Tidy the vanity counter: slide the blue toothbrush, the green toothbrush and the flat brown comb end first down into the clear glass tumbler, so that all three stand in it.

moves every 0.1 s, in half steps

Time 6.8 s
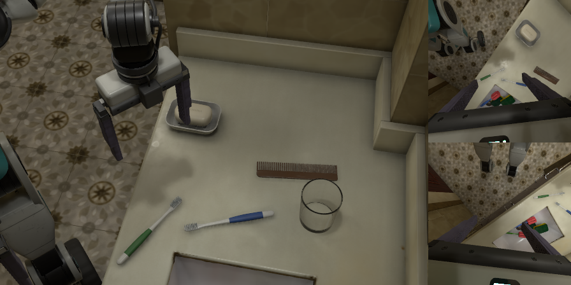C554 R413686313500600500583500555128e341630293 L464699397500600500583500555128e454633471

hold
L504502498500498500500
L513506491500492498500
L531516478498482496500
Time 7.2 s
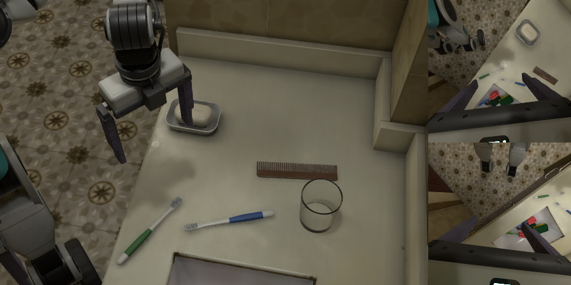C554 R413686313500600500583500555128e341630293 L467700395501600500581499559128e455634471

L548530463496468496500
L561546452496454496500
L567562449494444496500
L569580451494436496500
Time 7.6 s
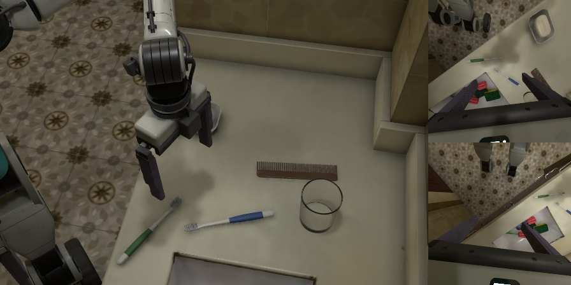C554 R413686313500600500583500555128e341630293 L480712385504600497554501584128e463645463

L565594459496430498500
L556606474498428500500e516584465
L545608491498430500500e502586478
L532602506500438500500e493578486
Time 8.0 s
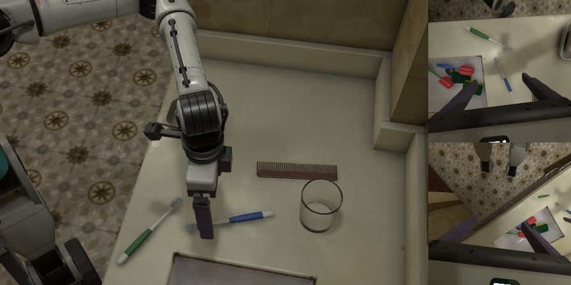C554 R413686313500600500583500555128e341630293 L491735381503600498504502600128e467664455

L523582512502450500500e491560489
L513558511504466500500e492540495
L504530506502482498500e496518498
hold
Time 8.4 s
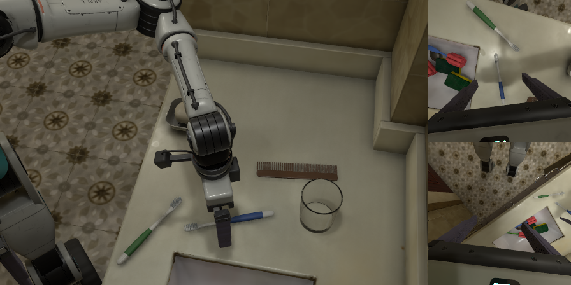C554 R413687313500600500583500555128e341630293 L493745383503600501482500598128e466674453

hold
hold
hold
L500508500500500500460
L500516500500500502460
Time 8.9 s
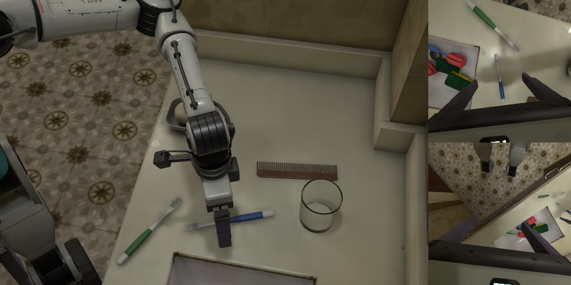C554 R413686313500600500583500555128e341630293 L493746383504600501482500598128e466674453

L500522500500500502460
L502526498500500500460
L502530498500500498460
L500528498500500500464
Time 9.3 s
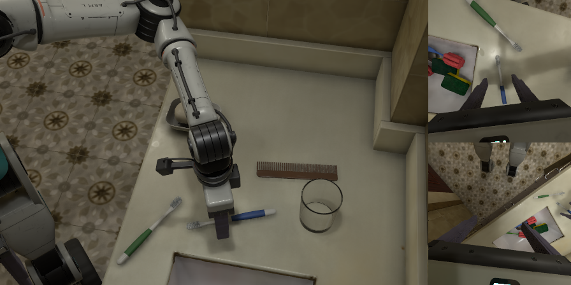C554 R413686313500600500583500555128e341630293 L494751382504600501482500598058e465677452

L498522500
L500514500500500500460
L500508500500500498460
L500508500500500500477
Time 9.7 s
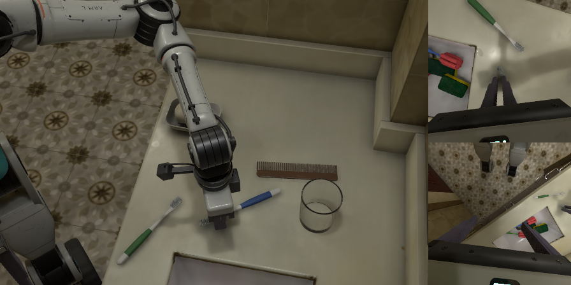C554 R413686313500600500583500555128e341630293 L494754383503600501482500598013e465678452

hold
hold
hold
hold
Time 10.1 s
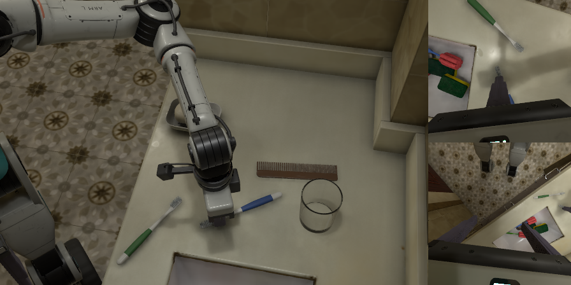C554 R413686313500600500583500555128e341630293 L494754383503600501482499598000e465679452

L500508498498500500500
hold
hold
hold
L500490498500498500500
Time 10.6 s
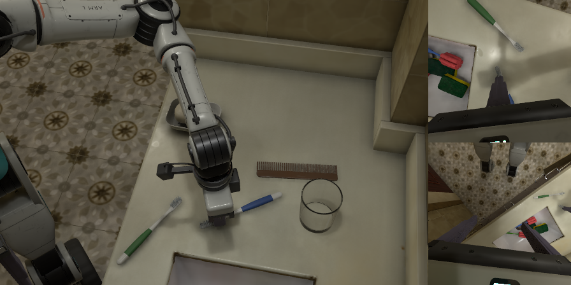C554 R413686313500600500583500555128e341630293 L494754383503600501482500598000e465678452

L504472500500494500540
L513454507498488500540
L517450515498482500540
L523468518500480500540
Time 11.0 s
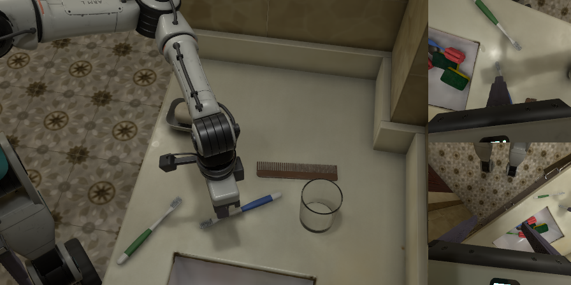C554 R413686313500600500583500555128e341630293 L496746384503600501474500596008e466673454

L525490520500480500536
L519502515500484500500
L509504507500488500500
hold
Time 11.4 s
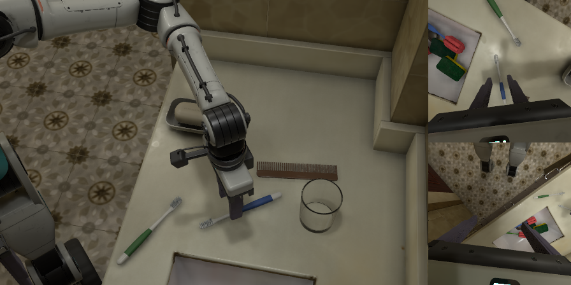C554 R413686313500600500583500555128e341630293 L499745387503600501463500593044e466672455

L502502500500498500500
hold
L500500500
hold
hold
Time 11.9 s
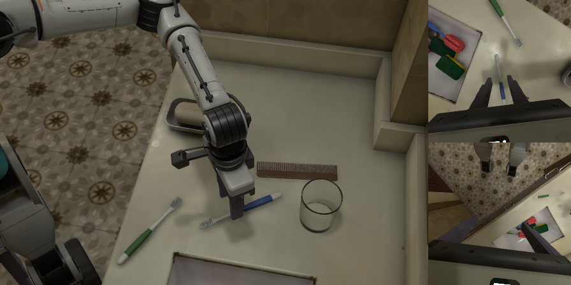C554 R413686313500600500583500555128e341630293 L500745387503600501461500592044e466672454

L502516500
L502534500500498500500
L502540500
L502536502
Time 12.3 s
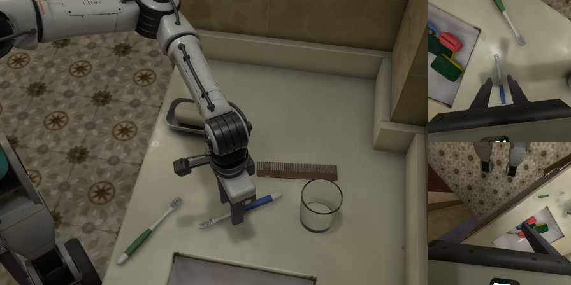C554 R413686313500600500583500555128e341630293 L500751387503600501460500592044e465675454

L500526500
L500516500500500500460
L500510500500500500460
L500504500500500500460
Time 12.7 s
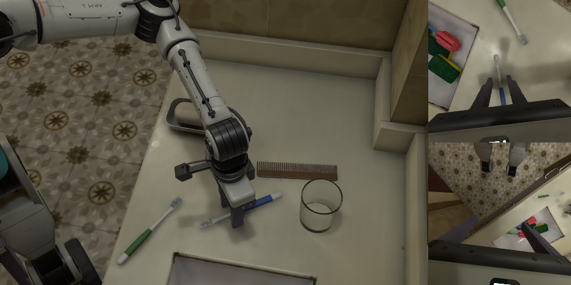C554 R413686313500600500583500555128e341630293 L500755387503600501460500592030e465677453

L500502500500500500460
hold
hold
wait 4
L502480496494496502500
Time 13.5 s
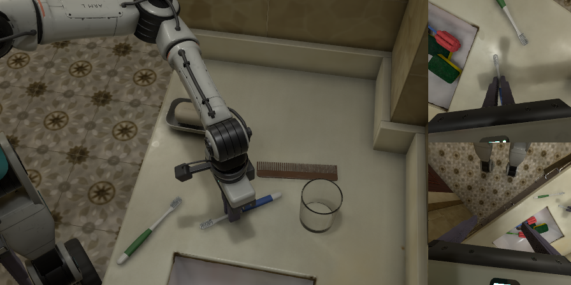C554 R413686313500600500583500555128e341630293 L500755387502600501460500592009e465677453

L505456492486492505500
L509438487478488507500
L511432485476486508500
L513434483477486510500
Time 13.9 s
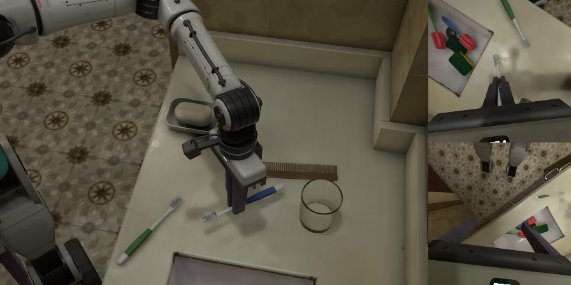C554 R413686313500600500583500555128e341630293 L502742384498599485451512586009e465667458

L513438481477486510500e497464516
L515440481476486508500e487506519
L519438483475486510500e485538513
L525434482473484510500e486542507
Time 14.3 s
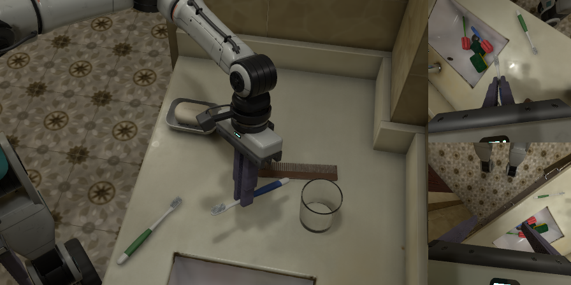C554 R413686313500600500583500555128e341630293 L506728380494594466441524577009e463666461

L529436480471482510500e490528505
L529440482471482510500
L531444482471484510500
L531448482471484510500
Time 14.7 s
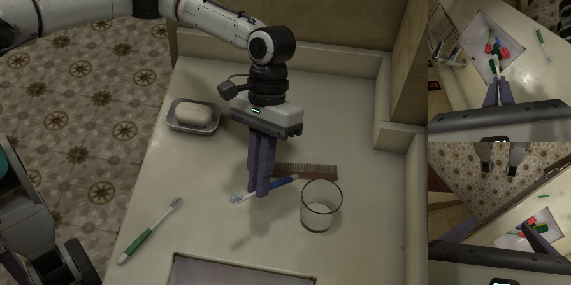C554 R413686313500600500583500555128e341630293 L513715376492583445429534562009e462671462

L533452484471482510500
L533458486471482510500
L533462488471484510500
L531466490471484510500
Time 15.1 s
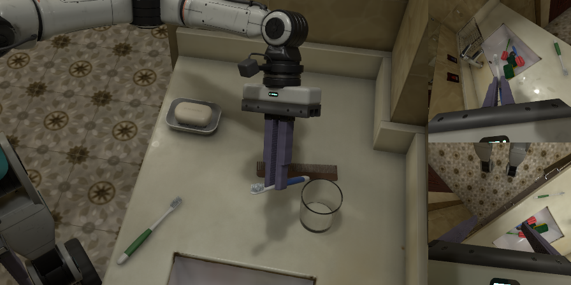C554 R413686313500600500583500555128e341630293 L520705374494568427419540544009e461676460

L532468492471482510500
L530474496473482510500
L530478498473482510500
L528484500471482510500
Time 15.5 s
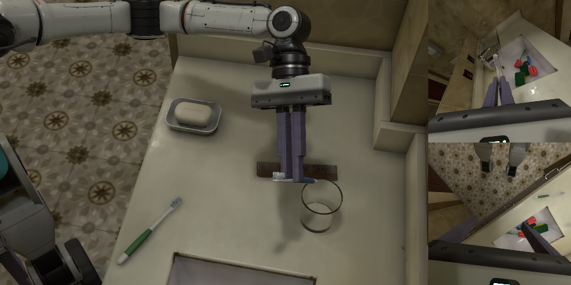C554 R413686313500600500583500555128e341630293 L526700373500551414412541523009e459682459

L526488504471482510500
L523492508471484510500
L519494509474486508500
L515498509478486507500
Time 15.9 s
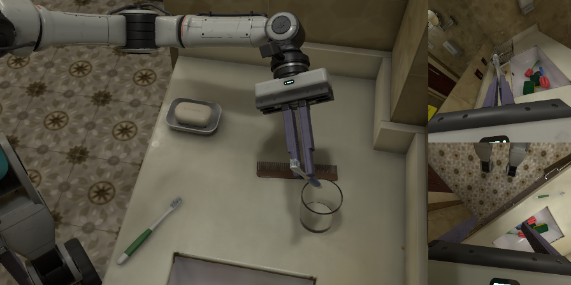C554 R413686313500600500583500555128e341630293 L531698375508532406407537504009e455691457

L511500509482490505500
L507502508488494503500
L502502504494496502500
L500500500
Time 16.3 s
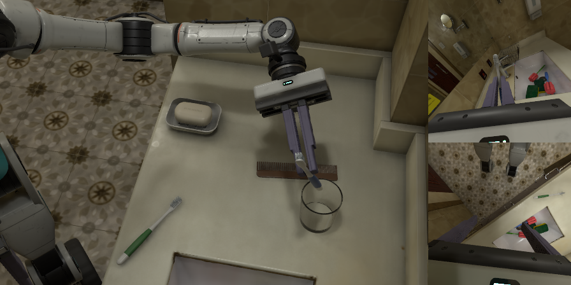C554 R413686313500600500583500555128e341630293 L532699376512525404406535497009e452696457

hold
hold
L502516502
L506534504
L508552505
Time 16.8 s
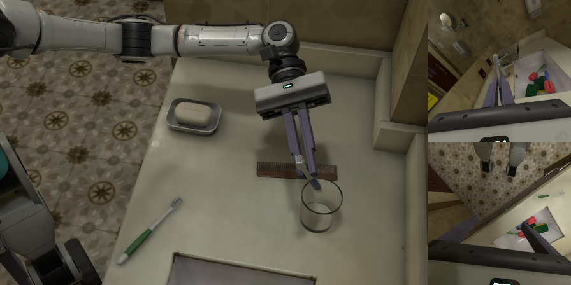C554 R413686313500600500583500555128e341630293 L533702376512525404406535497009e452696456

L509560507
L509568507
L511568507
L509562507
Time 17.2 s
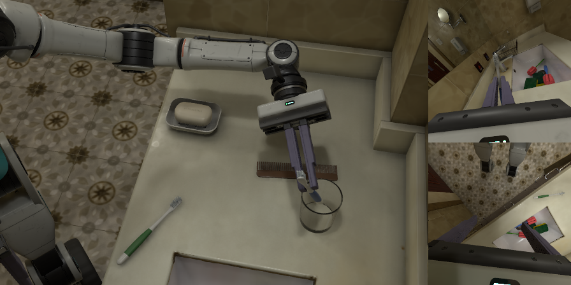C554 R413686313500600500583500555128e341630293 L535716378512525404406535497009e452699451

L506552506
L506538504
L504524502502500500540
L502512502502500500540
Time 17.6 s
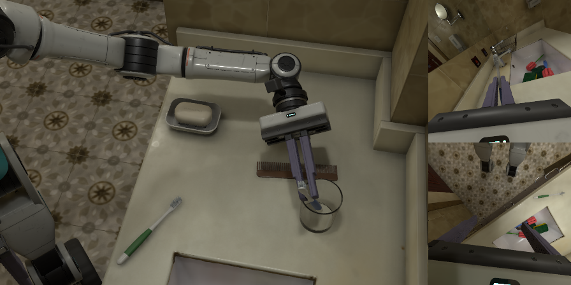C554 R413686313500600500583500555128e341630293 L536725379512525404406535497009e453700448

L502504502500500500540
L500500500500500500540
L500500500500500500540
L500502500500500500521
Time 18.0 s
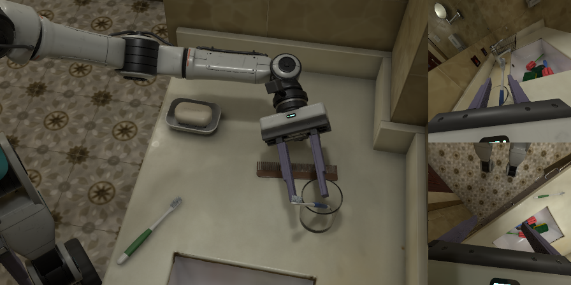C554 R413686313500600500583500555128e341630293 L536726379512525404406535498049e454700448

L500500500
hold
hold
hold
L495498516508504501500e501482520
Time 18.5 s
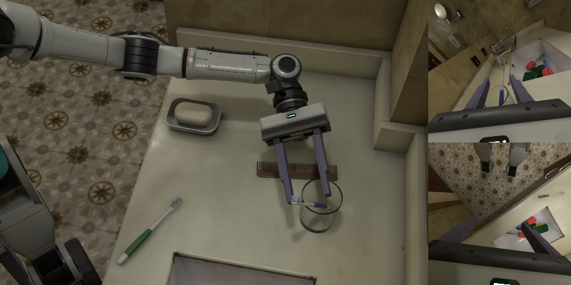C554 R413686313500600500583500555128e341630293 L536726379511526404406534498058e454700448

L486494533516508501500
L467492542520512501500
L449496542524514502486
L428498533528516502500
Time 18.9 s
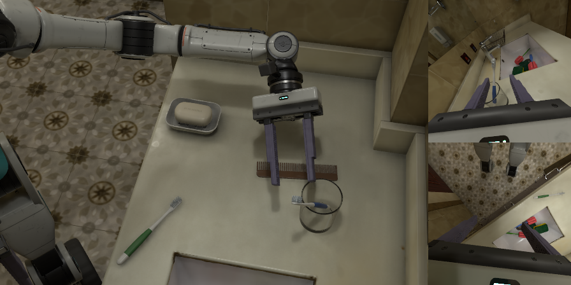C554 R413686313500600500583500555128e341630293 L528724388503542409406533512058e452695457

L413500524528516502500
L403504513526516502500
L400508505526516502500
L400510499524516502500
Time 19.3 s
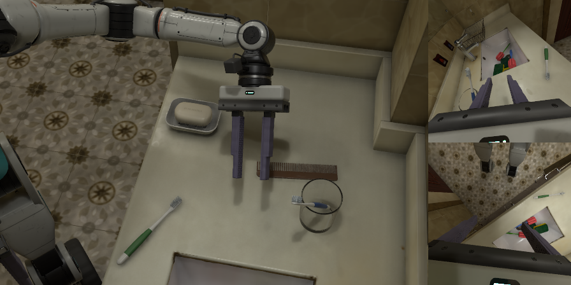C554 R413686313500600500583500555128e341630293 L509725390494558419408528527044e442693470

L401512493522516502500
L401516489522516502500
L403518487522514502500
L405522486524514502500
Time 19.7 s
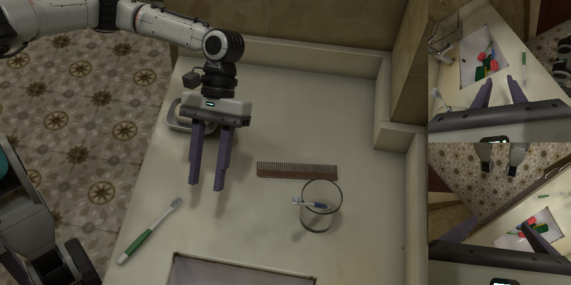C554 R413686313500600500583500555128e341630293 L485729388485573433412520543044e436692476

L409526484524516502500
L413534482526516502500
L419540482528516502500e526470502
L437542486526516502500
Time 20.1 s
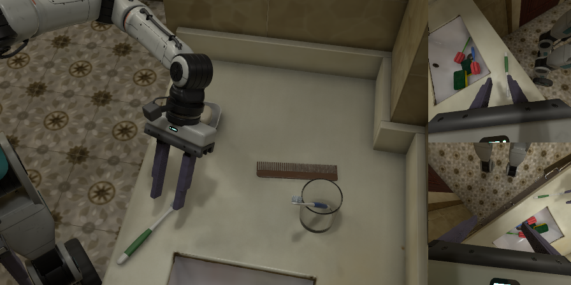C554 R413686313500600500583500555128e341630293 L466737384477585452418509556044e437688478

L457540491524516502500
L478534494518512503500
L490526497512508501500
L498514500506504500500
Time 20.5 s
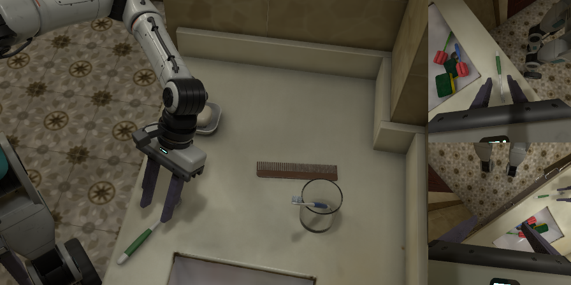C554 R413686313500600500583500555128e341630293 L462744383473590465422500563044e446682474

L500506500
hold
L500500500
hold
hold
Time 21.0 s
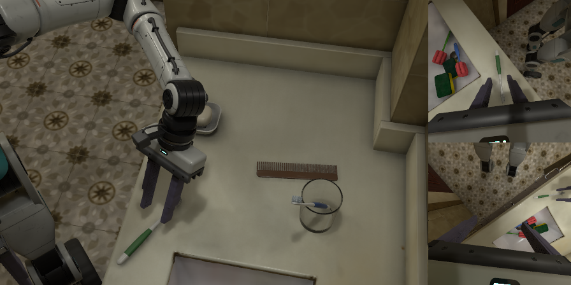C554 R413686313500600500583500555128e341630293 L462744383473590466422501563044e447682474

L500516500
L500532500
L502538500
L500536500
